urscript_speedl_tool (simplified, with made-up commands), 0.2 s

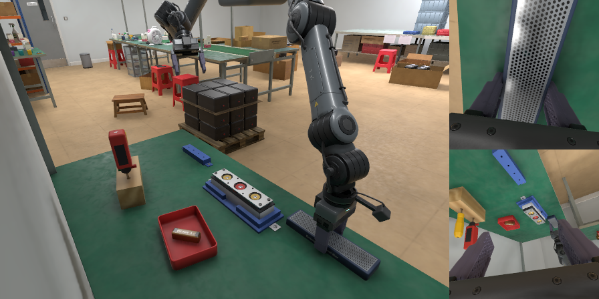R -135 202 1034, 20 76 -62, 95 0 31, 94. L 244 500 464, 0 100 0, -78 0 -62, 57. Base. Camera 515, -1 47 88, 100 2 0

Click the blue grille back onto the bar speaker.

right: speedl(in_tool([0.000, 0.000, 0.000, 0.00, 0.00, 0.00]), a=5)
right: rq_move(0)
left: speedl(in_tool([0.005, 0.001, -0.015, -0.01, 0.01, 0.00]), a=5)
left: rq_move(126)
set_base([0.000, 0.000, 0.00])
